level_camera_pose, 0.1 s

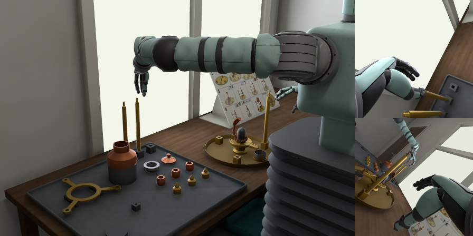R 448 546 1572, -62 78 -12, -76 -63 -15, 81, tips 13 -9 103, 20 89 104, 5 89 105. L -125 434 1388, 0 100 0, 40 0 -91, 27, tips 12 -19 105, 20 -59 106, 5 -60 106. Base. Camera 698, 0 36 93, 100 0 0
R612636643438578488424437485081t500500500i500500500m500500500 L469608597500600500540500409027t500500500i500500500m500500500 B500500500

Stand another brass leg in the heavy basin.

Rt500499500 L465610595500600500541500409027
